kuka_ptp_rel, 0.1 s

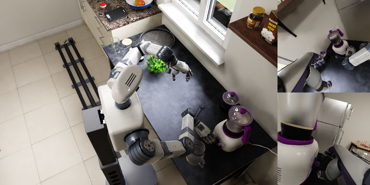R joints 47 -4 -86 51 -4 -109 149, 590 -89 888, 47 -34 -81, 9 -90 42, 42, tips 15 18 124, 21 75 126, 4 76 126, -12 76 122, -28 78 109. L joints 71 52 -43 134 72 -99 49, 439 170 1265, 0 0 -100, -94 34 0, 62, tips 15 -8 124, 21 -85 125, 4 -86 125, -12 -86 121, -28 -88 110. Torso joints 850. Base. Camera -18 -631 2359, 14 58 -80, 95 -30 -5

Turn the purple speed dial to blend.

R: PTP_REL {A1 0.04, A2 -0.19, A3 0.03, A4 -0.60, A5 0.01, A6 0.42, A7 -0.01}
R: GRIP(42.1)
L: GRIP(62.8)
